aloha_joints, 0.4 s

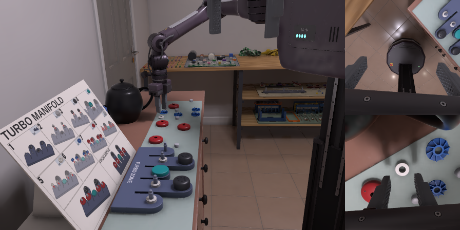R joints 83 106 -110 91 -63 1 140, 248 -612 53, 0 0 -100, -91 -42 0, 37. L joints 147 9 -131 82 -74 59 150, 505 86 436, 0 0 -100, 0 -100 0, 110. Torso joints 873. Camera 861 425 475, -51 -79 -35, -83 56 -5
[2.569, 0.160, -2.281, 1.439, -1.294, 1.026, 2.625, 1.00, 1.448, 1.856, -1.916, 1.591, -1.100, 0.025, 2.448, 0.33, 0.873]

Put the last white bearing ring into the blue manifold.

[2.568, 0.158, -2.282, 1.437, -1.294, 1.027, 2.624, 1.00, 1.430, 1.826, -1.960, 1.567, -1.040, 0.038, 2.457, 0.33, 0.873]
